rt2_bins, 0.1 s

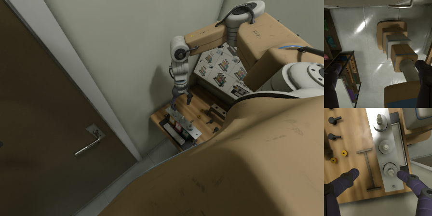R 297 -381 1053, -21 -2 -98, 27 96 -8, 67, tips 0 -42 146, 0 42 147. L 332 230 1363, -18 0 -98, 0 -100 0, 126, tips 0 75 146, 0 -74 147. Base. Head -40 55. Camera 71 -48 1585, 44 -37 -82, -64 -77 0

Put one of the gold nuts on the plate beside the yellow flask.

0 129 121 125 122 126 106 120 128 128 128 128 128 128 128 128 128 128 128 128 0 128 128 128 128 128 128 128 128 128 128 128
